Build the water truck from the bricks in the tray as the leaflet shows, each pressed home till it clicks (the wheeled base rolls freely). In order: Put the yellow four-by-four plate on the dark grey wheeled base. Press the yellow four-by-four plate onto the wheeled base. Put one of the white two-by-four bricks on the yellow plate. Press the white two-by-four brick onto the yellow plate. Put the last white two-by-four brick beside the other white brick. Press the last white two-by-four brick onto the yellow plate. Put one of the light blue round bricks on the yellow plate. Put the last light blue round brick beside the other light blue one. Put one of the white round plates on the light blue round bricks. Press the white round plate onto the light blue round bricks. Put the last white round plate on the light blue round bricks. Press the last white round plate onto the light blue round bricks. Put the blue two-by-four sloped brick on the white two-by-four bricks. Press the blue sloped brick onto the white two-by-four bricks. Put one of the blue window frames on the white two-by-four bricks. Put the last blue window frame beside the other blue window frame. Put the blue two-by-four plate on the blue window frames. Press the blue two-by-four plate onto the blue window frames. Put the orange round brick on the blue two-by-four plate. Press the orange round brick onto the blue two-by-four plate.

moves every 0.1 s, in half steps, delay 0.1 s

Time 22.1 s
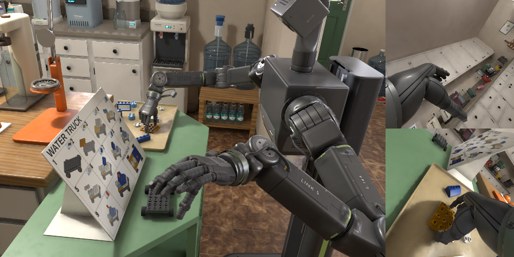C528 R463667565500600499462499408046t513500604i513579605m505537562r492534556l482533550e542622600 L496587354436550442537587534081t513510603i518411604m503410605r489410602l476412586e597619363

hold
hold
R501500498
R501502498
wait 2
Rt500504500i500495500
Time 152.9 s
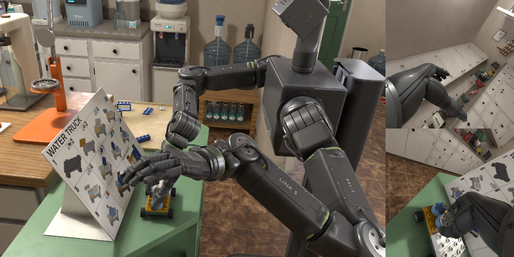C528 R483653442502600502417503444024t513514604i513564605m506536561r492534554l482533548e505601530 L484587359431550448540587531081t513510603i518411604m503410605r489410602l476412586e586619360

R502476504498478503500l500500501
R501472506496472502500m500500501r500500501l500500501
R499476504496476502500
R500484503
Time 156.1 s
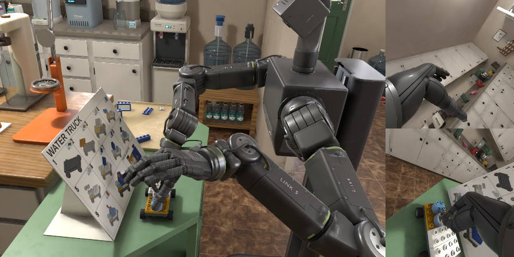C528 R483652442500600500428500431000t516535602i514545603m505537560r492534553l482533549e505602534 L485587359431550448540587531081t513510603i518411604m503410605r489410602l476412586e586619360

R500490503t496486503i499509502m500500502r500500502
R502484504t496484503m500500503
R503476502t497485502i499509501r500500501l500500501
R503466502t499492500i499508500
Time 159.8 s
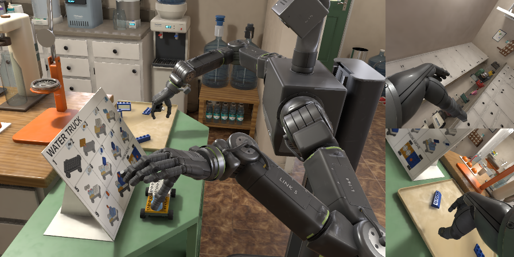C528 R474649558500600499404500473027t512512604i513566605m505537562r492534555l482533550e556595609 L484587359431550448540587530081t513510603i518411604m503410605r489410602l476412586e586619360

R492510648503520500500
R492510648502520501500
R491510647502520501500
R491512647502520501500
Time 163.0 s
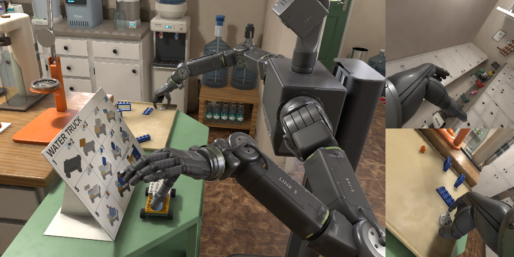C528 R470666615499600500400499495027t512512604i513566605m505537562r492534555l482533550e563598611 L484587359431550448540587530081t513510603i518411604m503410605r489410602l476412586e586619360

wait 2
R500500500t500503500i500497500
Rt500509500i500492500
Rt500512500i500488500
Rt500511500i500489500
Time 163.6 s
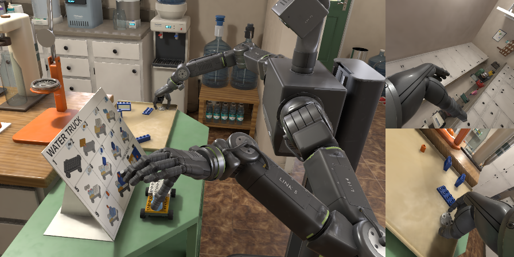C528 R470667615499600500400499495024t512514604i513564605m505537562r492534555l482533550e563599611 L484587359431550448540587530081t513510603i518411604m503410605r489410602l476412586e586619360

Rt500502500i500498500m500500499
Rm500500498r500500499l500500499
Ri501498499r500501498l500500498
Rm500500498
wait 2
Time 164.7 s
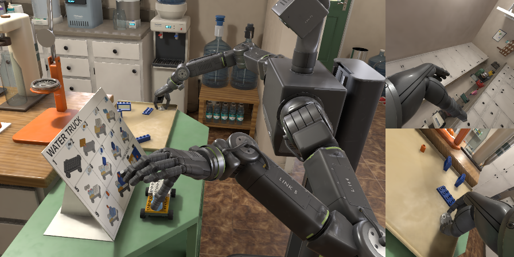C528 R470667615500600500400500495017t512518604i513560605m505537559r492534553l482533548e563599611 L484587359431550448540587530081t513510603i518411604m503410605r489410602l476412586e586619360

R503474500l500501499
R503468500
R501464498
R501464498
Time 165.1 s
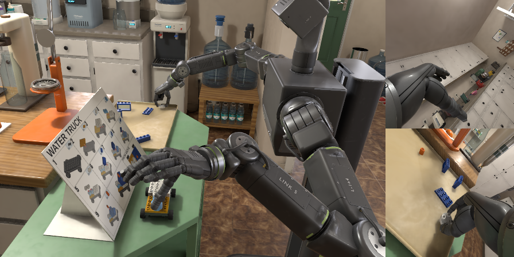C528 R470664616499600500400499495017t513519604i513559605m505537558r492534551l482534546e564598611 L484587359431550448540587530081t513510603i518411604m503410605r489410602l476412586e586619360

R501468498
R502476501
R502484501
hold
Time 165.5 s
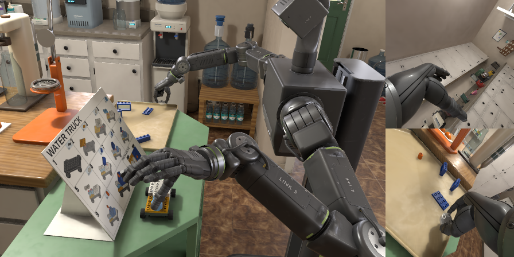C528 R470659616499600500400499495017t513519604i513559605m505537557r492534551l482534546e565597612 L484587359431550448540587530081t513510603i518411604m503410605r489410602l476412586e586619360

R501494498
hold
hold
R503498500
hold
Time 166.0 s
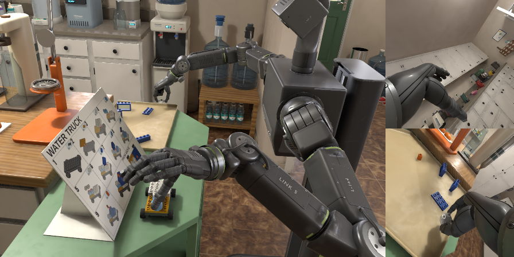C528 R470658615499600500400499495017t513519604i513559605m505537557r492534551l482534546e565596612 L484587359431550448540587530081t513510603i518411604m503410605r489410602l476412586e586619360

R503496500
R503486492
R503474482
R504470455500498500500
R507470425498496499500e506486505
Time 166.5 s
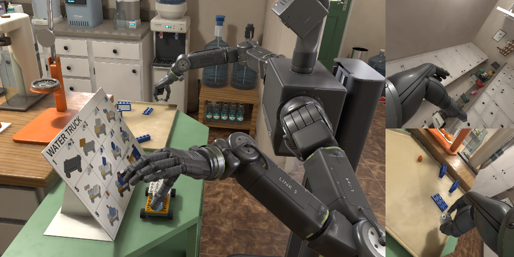C528 R470656614499600500400499495017t513519604i513559605m505537557r492534551l482534546e566596612 L484587359431550448540587530081t513510603i518411604m503410605r489410602l476412586e586619360

R509476393498492499500
R510480375500490500500t499505499
R512486363500486500500
R511488357500486500500
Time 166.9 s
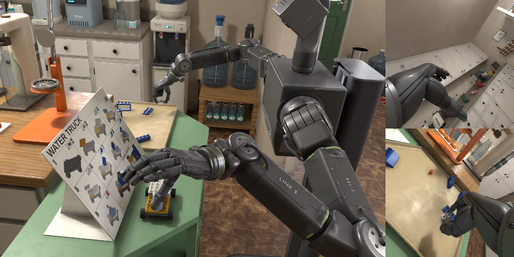C528 R471652598500600500400500491017t512519604i513559605m505537557r492534551l482534546e567594612 L484587359431550448540587530081t513510603i518411604m503410605r489410602l476412586e586619360

R512490356498484499500
R514490354498484499500
R512490356498484499500
R514490354498486499500e444498485
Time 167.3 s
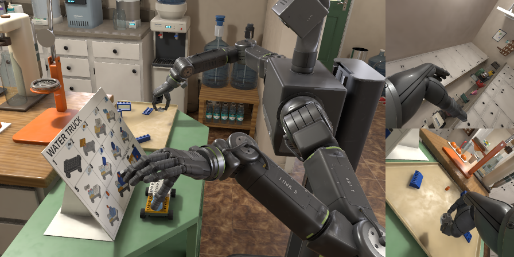C528 R473650575500600500401500483017t512519604i513559605m505537557r492534551l482534546e563595611 L484587359431550448540587530081t513510603i518411604m503410605r489410602l476412586e586619360

R512490356500486500500
R512490356499486502500
R512490356499484502500
R512490356498484499500
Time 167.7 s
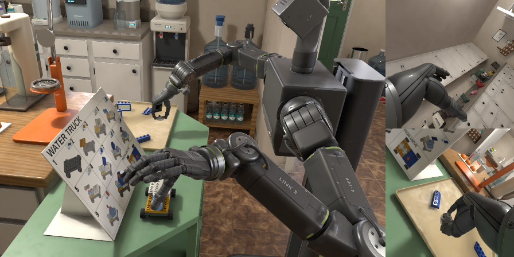C528 R474649552500600501403500475017t512519604i513559605m505537557r492534551l482534546e554595608 L484587359431550448540587531081t513510603i518411604m503410605r489410602l476412586e586619360

R512490356498484499500e409504451
R514492357500484500500t502504500e409502445
R514492357500486500500e406500435
R515490355499486502500
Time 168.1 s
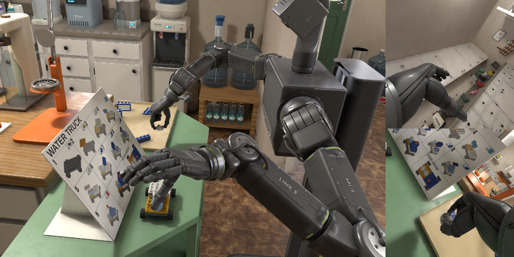C528 R476648528501600501406501467017t512519604i513559605m505537557r492534551l482534546e540596601 L484587359431550448540587531081t513510603i518411604m503410605r489410602l476412586e586619360

R512490356499486502500
R512490356499484502500
R512490356500484500500t499505499e414500399
R514490357498484499500
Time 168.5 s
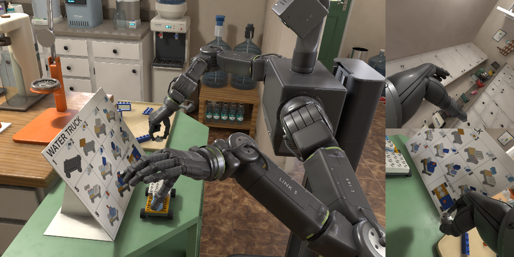C528 R477647505500600501408500460017t513519605i513559605m505537557r492534551l482534546e525597589 L484587359431550448540587531081t513510603i518411604m503410605r489410602l476412586e586619360

R514490357498486499500
R514492357497486500500
R514492357499484502500e445502377
R514490357499484502500e453496374
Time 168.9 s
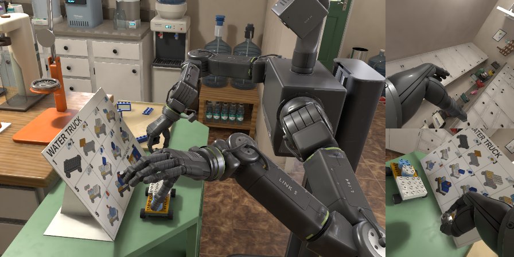C528 R479645482501600501412501452017t512519604i513559605m505537557r492534551l482534546e512597571 L484587359431550448540587531081t513510603i518411604m503410605r489410602l476412586e586619360

R514490357499484502500
R514490357499486502500
R514490357499486502500
R513492361499486502500
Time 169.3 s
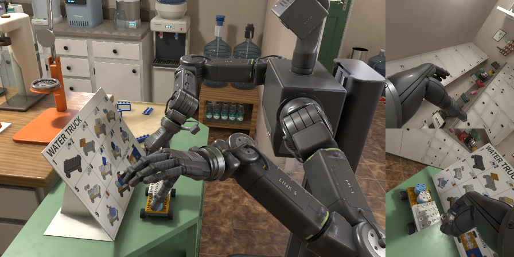C528 R480644459501600501416501445017t512519604i513559605m505537557r492534551l482534546e505596550 L484587359431550448540587531081t513510603i518411604m503410605r489410602l476412586e585619360

R513496371499488502500e500502379
R511500387e506500394
R508506413
R506512439
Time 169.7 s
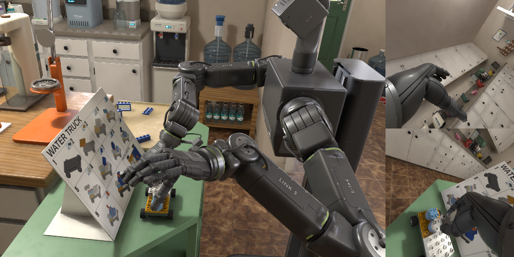C528 R482644440501600501420502440016t512519604i513559605m505537557r492534551l482534546e504597530 L484587359431550448540587531081t513510603i518411604m503410605r489410602l476412586e586619360

R504512465
R502512484
hold
hold
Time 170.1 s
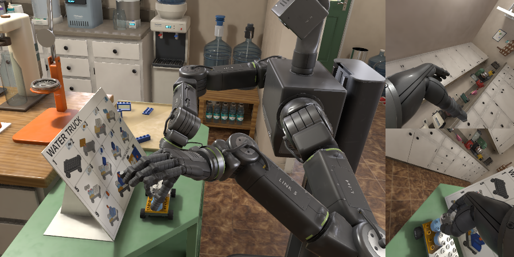C528 R482646432501600501420501440016t512519604i513559605m505537557r492534551l482534546e506598522 L484587359431550448540587531081t513510603i518411604m503410605r489410602l476412586e585619360

hold
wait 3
R502498504
R501498506
hold
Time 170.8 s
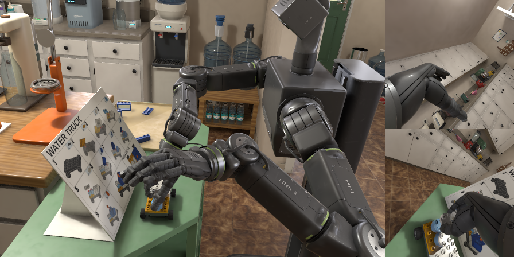C528 R482646432500600501420501440016t512519604i513559605m505537557r492534551l482534546e506598522 L484587359431550448540587531081t513510603i518411604m503410605r489410602l476412586e585619360

hold
hold
R503504502498502499500
R503510502498504499500
R503516502
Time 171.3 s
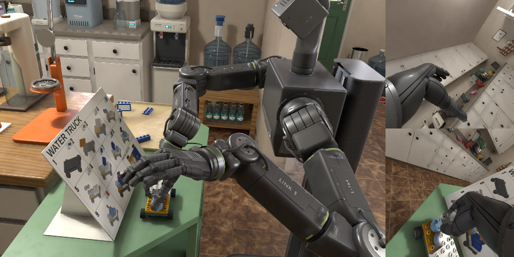C528 R482646432500600501420501440016t512519604i513559605m505537557r492534551l482534546e506598522 L484587359431550448540587531081t513510603i518411604m503410605r489410602l476412586e585619360

R503520502500506500500t502505499
R503520502
R503518502
R503514502
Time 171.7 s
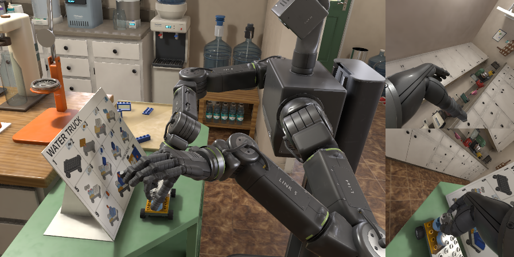C528 R482649432501600500418501442016t513519604i513559605m505537557r492534551l482534546e506600522 L484587359431550448540587531081t513510603i518411604m503410605r489410602l476412586e585619360

hold
R500504503t499504499
hold
hold
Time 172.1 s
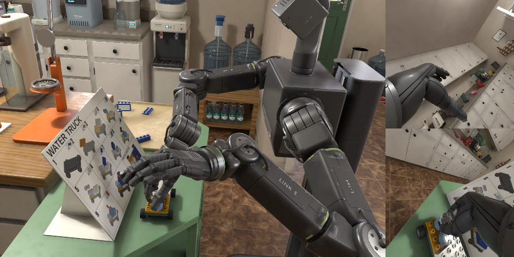C528 R482651432501600500418501443016t513519604i513559605m505537557r492534551l482534546e506601522 L484587359431550448540587531081t513510603i518411604m503410605r489410602l476412586e585619360

hold
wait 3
R503500502
R504502505498498499500
R504504505
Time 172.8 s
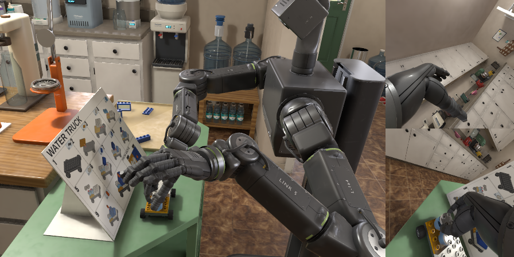C528 R482651432501600500418501443017t512519604i513559605m505537557r492534551l482534546e506601522 L484587359431550448540587531081t513510603i518411604m503410605r489410602l476412586e585619360

hold
R502502504
R502502501
R503502502
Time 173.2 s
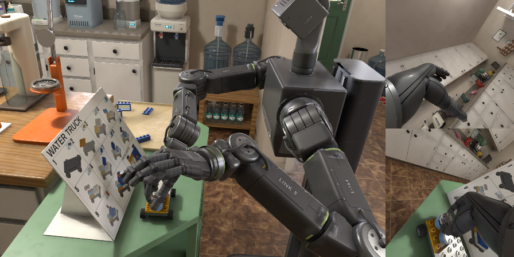C528 R482652433501600500418501442017t512519604i513559605m505537557r492534551l482534546e506602523 L484587359431550448540587531081t513510603i518411604m503410605r489410602l476412586e585619360

R506502502
hold
R503500502
R502500501
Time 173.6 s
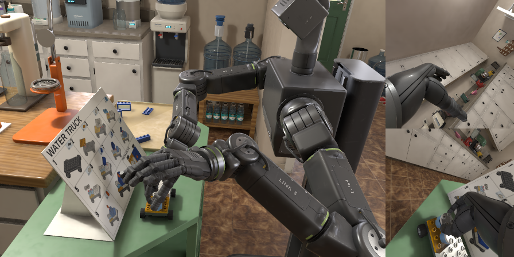C528 R483653433501600500418501442017t512519604i513559605m505537557r492534551l482534546e506602523 L484587359431550448540587531081t513510603i518411604m503410605r489410602l476412586e585619360

hold
hold
hold
hold
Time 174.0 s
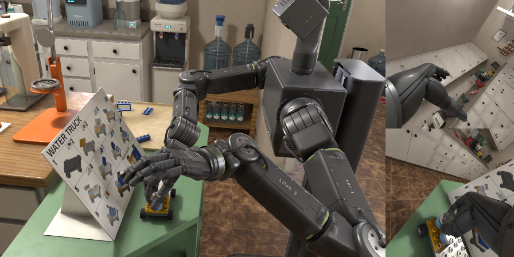C528 R483653433501600500418501442016t512519604i513559605m505537557r492534551l482534546e506602523 L484587359431550448540587531081t513510603i518411604m503410605r489410602l476412586e585619360

hold
Rt500502500i500498500
Rt500501500i500499500
Rt500499500i500501500
Rt500498500i500502500
Rt500497500i500502500
Rt500497500i500503500
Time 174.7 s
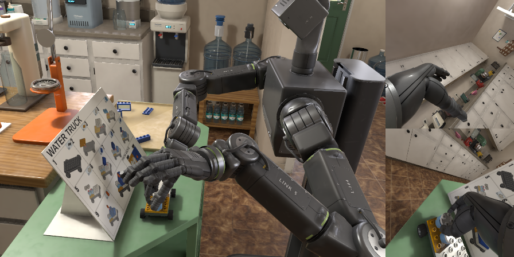C528 R483653433502600500418501442019t512518604i512561605m505537557r492534551l482534546e506602523 L484587359431550448540587531081t513510603i518411604m503410605r489410602l476412586e585619360

Ri500503500m500500501r500500501l500500501
Rt501498500m500500503r500500502
Rm500500504
Rr500500502l500500501
R502494504500496500500m500500502l500500501
R502484504500488503500r500500502l500500501
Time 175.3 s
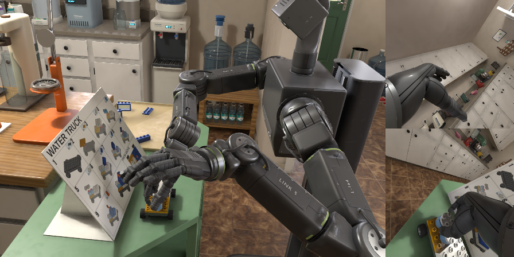C528 R483653433502600500418501442024t512514604i512564605m505537561r492534553l482534547e506602523 L484587359431550448540587531081t513510603i518411604m503410605r489410602l476412586e585619360

R502476504500482503500m500500501l500500501
R500472503500476503500
R500476503499480502500r500499501l500499502
R500482503499486502500
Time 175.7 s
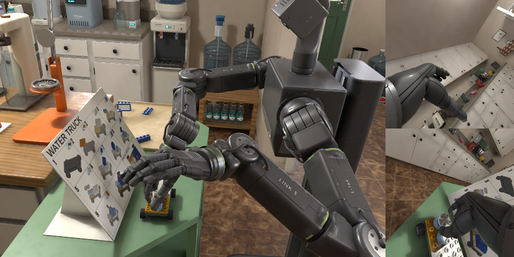C528 R482650433500600500423500436024t513514604i512564605m505536562r492534555l482534549e505601524 L484587359431550448540587531081t513510603i518411604m503410605r489410602l476412586e585619360

Re499488502
hold
Rt500505500i500494500
Rt500511500i500489500
